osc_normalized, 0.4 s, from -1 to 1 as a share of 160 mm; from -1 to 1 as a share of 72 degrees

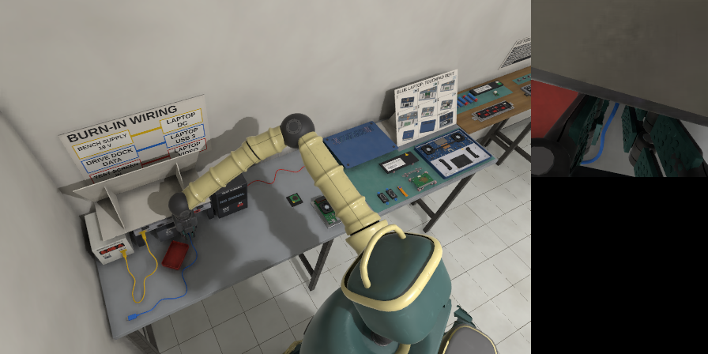R 794 -109 53, 8 -4 -100, -50 -87 -1, 18. Base. Camera 175 324 1325, 32 -53 -79, -83 -55 3

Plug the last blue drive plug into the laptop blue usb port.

[-0.036, 0.016, 0.074, 0.004, 0.002, 0.000, 0.57, 0.000, 0.000, 0.000]
